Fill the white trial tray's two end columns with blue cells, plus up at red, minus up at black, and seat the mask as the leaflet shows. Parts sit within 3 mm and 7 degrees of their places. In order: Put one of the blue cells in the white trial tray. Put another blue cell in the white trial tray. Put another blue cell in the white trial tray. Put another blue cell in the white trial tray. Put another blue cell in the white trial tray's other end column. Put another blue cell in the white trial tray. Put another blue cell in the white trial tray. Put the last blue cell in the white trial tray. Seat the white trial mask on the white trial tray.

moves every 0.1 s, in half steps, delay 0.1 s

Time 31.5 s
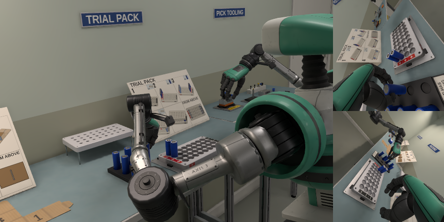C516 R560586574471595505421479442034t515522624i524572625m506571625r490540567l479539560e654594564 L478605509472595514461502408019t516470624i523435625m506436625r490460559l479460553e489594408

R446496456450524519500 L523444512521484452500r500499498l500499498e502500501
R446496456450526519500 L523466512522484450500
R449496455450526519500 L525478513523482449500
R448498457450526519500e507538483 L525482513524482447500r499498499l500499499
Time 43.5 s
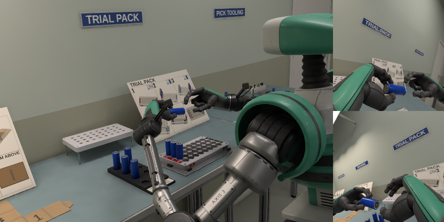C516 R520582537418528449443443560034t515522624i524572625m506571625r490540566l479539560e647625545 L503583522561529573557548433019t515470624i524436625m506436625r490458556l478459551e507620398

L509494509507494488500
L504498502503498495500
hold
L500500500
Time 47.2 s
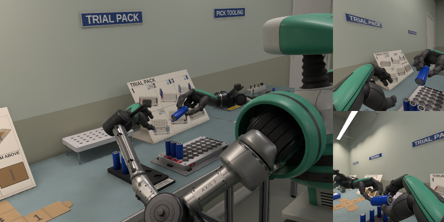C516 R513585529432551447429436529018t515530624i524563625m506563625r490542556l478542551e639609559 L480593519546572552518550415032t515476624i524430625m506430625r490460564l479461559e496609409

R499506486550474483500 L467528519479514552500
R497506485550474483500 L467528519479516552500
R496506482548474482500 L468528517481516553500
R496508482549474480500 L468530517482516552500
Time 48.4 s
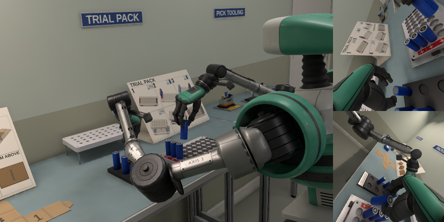C516 R513597521476597506424485437018t515530624i524564625m506563625r490542556l478542551e612585563 L459611528467593515460501408032t515477624i524430625m506430625r490460566l478461559e489596427

R498580490527488492500
R501568494514494496500 L500500500500500500500
R501540498
R502518501
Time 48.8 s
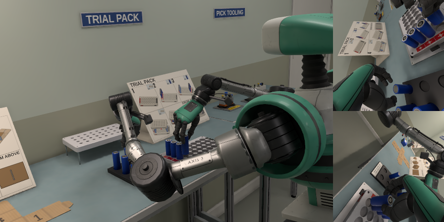C516 R513611520481596520429500430018t515530624i524564625m506563625r490542556l478542551e611588562 L459612528466593515460500409032t515477624i524430625m506430625r490460566l478461559e489596427

hold
hold
hold
R501500498
R500504500502500501500
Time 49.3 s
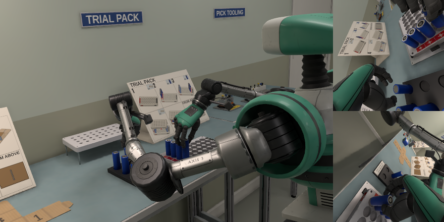C516 R513613520480596520429500430018t515530624i524564625m506563625r490542556l478542551e611589562 L459612528466593515460500409032t515477624i524430625m506430625r490460566l478461559e489596427

R500508500504500502500
R499510502503500504500
R500510500
R502510501
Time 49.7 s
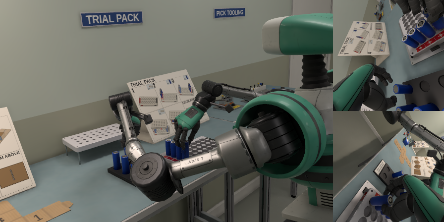C516 R512615520479595521429500430018t515530624i524564625m506563625r490542556l478542551e612590562 L459612528466593515460500409032t515477624i524430625m506430625r490460566l478461559e489596427

R500510500e504498502
R500510500
R500508500
R501510498
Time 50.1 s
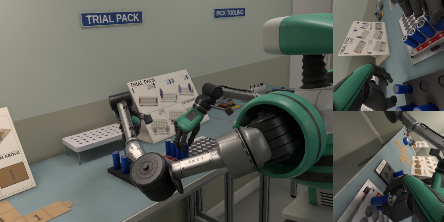C516 R512617520479595521429500430018t515530624i524564625m506563625r490542556l478542551e613590562 L459612528466593515460500409032t515477624i524430625m506430625r490460566l478461559e489596427

R501508498
hold
hold
hold
R500498500500502500500t501509498i499495499m500496499 L500516500
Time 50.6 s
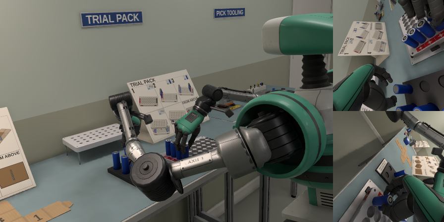C516 R513618520479595521429500430018t515530624i524564625m506563625r490542556l478542551e613590562 L459612528466593515460500409032t515477624i524430625m506430625r490460566l478461559e489596427

R500498500500504500500t500499500i500499500m500499500 L500536500t500498500i500503500m500502500
R500498500500506500500i500501500m500501500 L500548500t500492500i500509500m500508500
R501498498502506501500t500499500i500502500m500502500 L500540500t500490500i500505500m500510500
R501498498500506500500t500499500i500503500 L500524500t500496500i500506500m500505500
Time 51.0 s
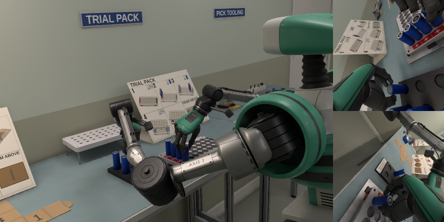C516 R512618520479595522426500432023t515527624i525565625m506565626r490542556l478542551e613590562 L459619528466593515460500409021t515472624i524435626m506436625r490460566l478461559e490599426

R501494498500506500500t500498500i500503500m500503500 L500510500i499503499m500501499
R500476500t500497500i500503500m500503500 Lt501491497i499507498m500504498r500499498l500499498
R503456504 L500500500t502482494i498509497m500507497r500500497l501500497
R522440523i500502500m500503500r500500503l501498502 L501480498t502480494i498510497m500508497l501499497e495486497
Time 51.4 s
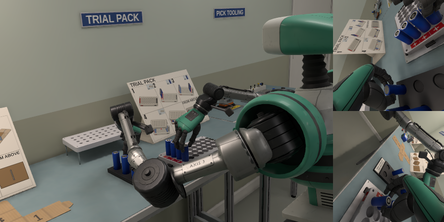C516 R513614520480595523425500434028t515525624i525569625m506568626r490542556l478542551e612589562 L459620528466593515460500409019t515471624i524437625m506436625r490460564l478461558e491600426

R543436543502498501500t500499500i499501500r500499504l501497503 L506460501i498511497m500509497r500500497l501499497
R566444564r500497505l500498505 L533452519501504503500r500500497
R578456575500496500500t500499500r500499505 L567464540500510500500l500500498
R583466582500496500500r500500504l501500503 L592478553498514499500t502481494r500499497l500500498
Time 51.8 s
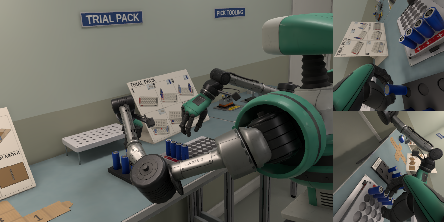C516 R524603531479595523425500433031t515524624i524570625m506570626r490540562l478539556e624585566 L465613532466593516457500410019t515471624i524437626m506437625r490460560l479460555e490597429

R582470584r500501503l501500502 L601490558498514499500
R582472584500498500500r500500502e591484507 L604498559498516499500r500499497l500499498
R582474584500498500500r500500502l500500502e594482502 L603498559499516497500
R582472584502498501500 L603500559499516497500
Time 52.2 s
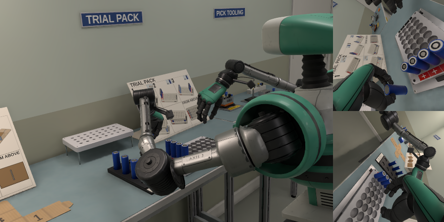C516 R540597548478595523427499432031t515524624i524570625m506570626r490540565l479539558e643582568 L485613544469593518448499415019t515470624i524437626m506437625r490459557l478459552e492598439

R583472582503496499500 L603500559501514498500r500499499l500499499
R583472582 L603502559501516498500
R583474582500498500500 L604502559499516497500
R580474580500498500500 L603500559498516499500r500499499
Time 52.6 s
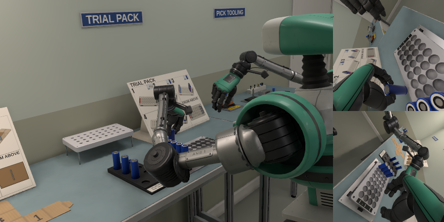C516 R556592565477594524428499431031t515524624i524570625m506570626r490541566l479539559e658580566 L506613556472594521439500421019t515470624i524437626m506437625r490458556l478458551e498598452

R574476575 L603500559498516499500
R559480560501498498500 L599500557501514498500
R541488542 L592502553501514498500
R521494520 L572500543501512498500
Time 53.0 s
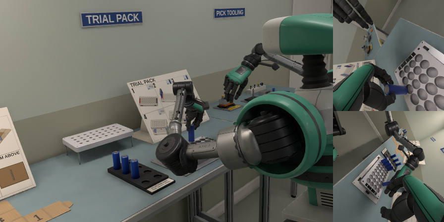C516 R568588577476594524429500430031t515524624i524570625m506570626r490541566l479539559e665578563 L526613567475594523431499427019t515470624i524437626m506437625r490457556l478458551e506597464

R508496506500500500500 L550498529501508498500
R500498500 L527498514
hold
hold
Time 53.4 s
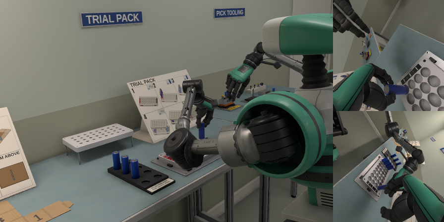C516 R569588579476594523429500430031t515524624i524570625m506570626r490541566l479539559e666577563 L533613572477594524429500430019t515470624i524437626m506437625r490457556l478458551e510596469

hold
hold
L501504498
L503508499502500501500
L503512499
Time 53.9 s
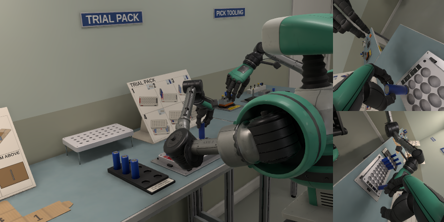C516 R569588578476594524429500430031t515524624i524570625m506570626r490541566l479539559e666577563 L533614571477594524429500430019t515470624i524437626m506437625r490457556l478458551e509597468

L501510498
L500510500
L500510500
L500512500
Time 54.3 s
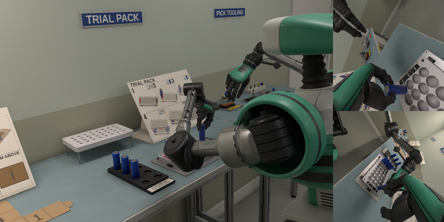C516 R569588578476594524429500430031t515524624i524570625m506570626r490541566l479539559e666577563 L533616572476594525429500430019t515470624i524437626m506437625r490457556l478458551e510598468

L498510499
hold
L501502498
L501500498e495496497
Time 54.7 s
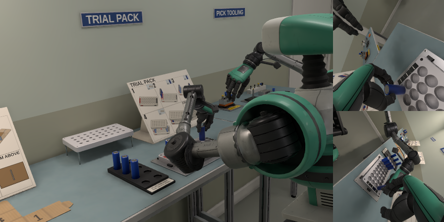C516 R569588578476594524429500430031t515524624i524570625m506570626r490541566l479539559e666577563 L533618572476594525429501430019t515470624i524437626m506437625r490457556l478458551e510599467

hold
hold
hold
L500500500500498500500t501490497i499505498m500504498
